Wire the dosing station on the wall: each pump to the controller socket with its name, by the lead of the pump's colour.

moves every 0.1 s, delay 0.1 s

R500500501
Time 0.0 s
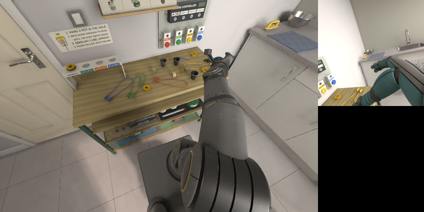C555 R565579374489541591597483519081t513490603i518589604m503590605e520548254 E480555

R500497501
R500491501e499491500
R500481501e499482500
R500472501e498474500
R500468501e497471500
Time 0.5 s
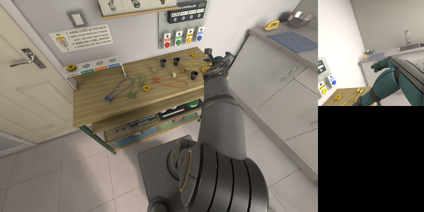C555 R564579374489541591597483519081t513490603i518589604m503590605e519547254 E480555

R500468501e498471500
R500474501e503471500
R500483501e505478500
hold
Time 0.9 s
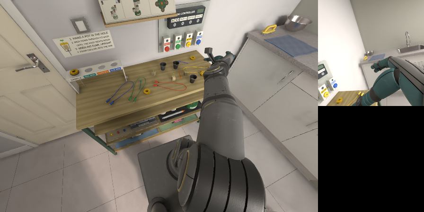C555 R564579374489541591597483519081t513490603i518589604m503590605e519547254 E480555

hold
hold
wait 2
Ri499500500m500496500
Ri498500500m500476497
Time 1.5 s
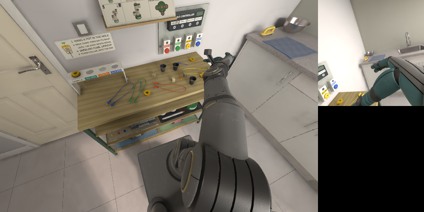C555 R564579374489541591597483519081t513490603i518589604m503589605e520548254 E480555

Ri496500500m501455480
Ri496500500m501455466
Rm501473462
Rm501490476
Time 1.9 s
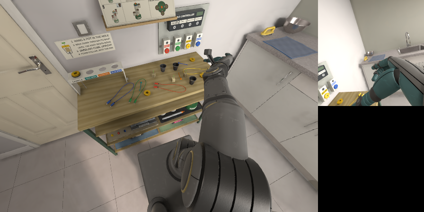C555 R564579374489541591597483519063t513490603i514589604m504541580e520548254 E480555

hold
Rm500499497
E500499
Rm500500499 E500485
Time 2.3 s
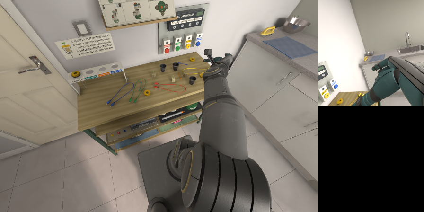C555 R564579374489541591597483519060t513489603i513588604m505536563e520548254 E480555

E500462
E499442
E499440
E499457
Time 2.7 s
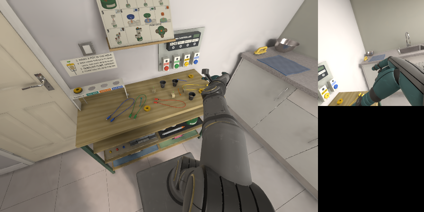C544 R564583371489541590597483520060t513489603i513588604m505536563e520551251 E480545

hold
hold
hold
hold
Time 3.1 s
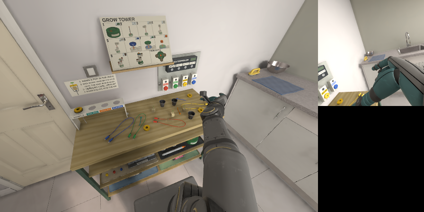C540 R564584371489541590597483520060t513489603i513588604m505536563e520553250 E480540

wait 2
R499501502497494500500t500503501i500497501
R497502502493487499500t500508501i500492498
R495503502489479499500t500511497i500488493
R494503502486473499500t500512492i500488488
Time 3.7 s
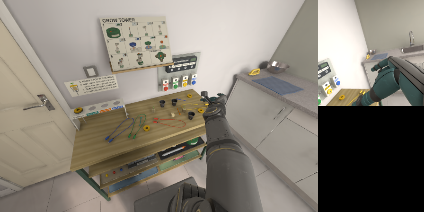C540 R562585371479546586594484531047t513497604i513578603m505536563e522553250 E480540

R492504502484469499500t500511487i500490488
R492505503483467499500t500510489i500490493
R492505503483467498500t501511493i501490497
R491505503483467498500t501510497i501494499
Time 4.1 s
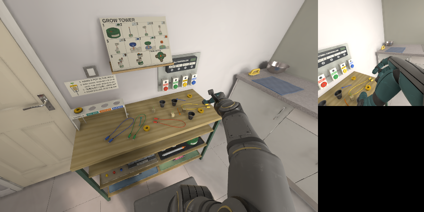C540 R559587371454560566578491562027t513511592i513564592m505536563e530552252 E480540

R490505503483466498500i501495500
R489505504483466498500t500503500i500497500
R489506504483466498500
R488507505484466497500
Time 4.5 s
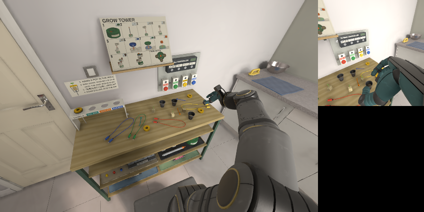C540 R555589371437570534551503586018t514518591i514559591m505536563e533549265 E480540

R487508504485465496500t500502500
R486509504487465496500t500500499i500498499
R485510504488464495500t500505498i501493498m500500498
R484512504489464494500t500500499i500499500m500500499
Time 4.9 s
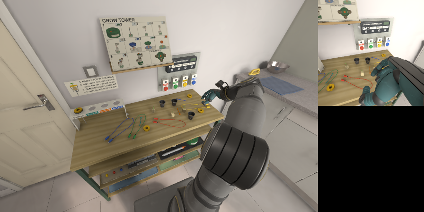C540 R551592371435576499517516597015t514519590i514557591m505536562e531550284 E480540

R484513504490464493500t500504499i500497499m500500499
R483514503491464493500t500499501i499504501m500500501
R483515503493464492500
R482515503494464492500
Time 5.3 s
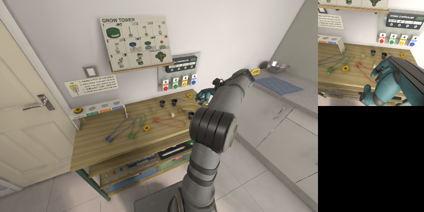C540 R547596370448579468481526595014t514520590i514558591m505536562e530555299 E480540

R482516502496464492500
R482517502497464492500
R482518501498463493500
R482519501498463493500
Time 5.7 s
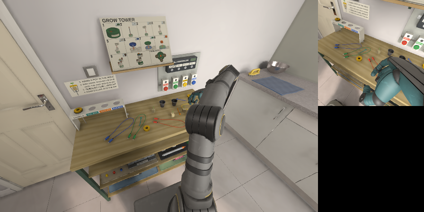C540 R542601370472581449449532580015t514520590i514559591m505536562e530560308 E480540

R482520501498463494500
R483520500499465495500
R487515500499474497500
hold
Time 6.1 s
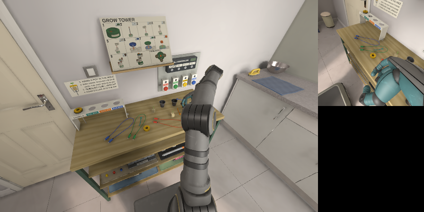C540 R538607370498582442425537555015t514520590i514559591m505536562e528564314 E480540

hold
hold
hold
hold
R494507500500489500500
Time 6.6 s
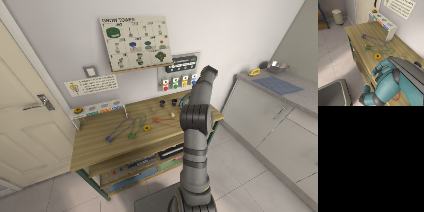C540 R537608370501581442423538551015t514520590i514559591m505536562e527564315 E480540

R488514499500478499500
R483520499500468499500
R482523499501464499500
R482525498501463501500
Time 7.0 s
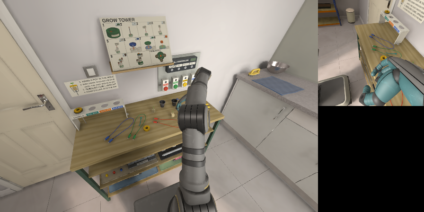C540 R533613370518581445412538528015t514520590i514559591m505536562e525566317 E480540

R483526498500462502500
R483527498499462502500
R483528498498462502500
R483528498498463502500
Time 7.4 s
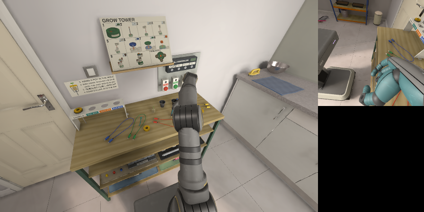C540 R529622369537582456407537491015t514520590i514559591m505536562e521569319 E480540

R483529498496463502500
R483530498495463502500
R484532498494463502500
R484532498493463502500
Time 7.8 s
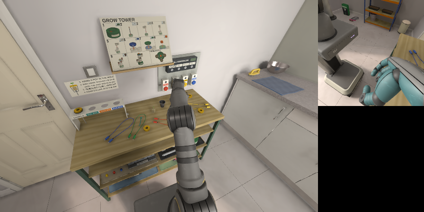C540 R524631369550581469418533454015t514520590i514559591m505536562e517572322 E480540

R484533497491464502500
R485533497490464501500
R485534498489464500500
R485535498488465499500
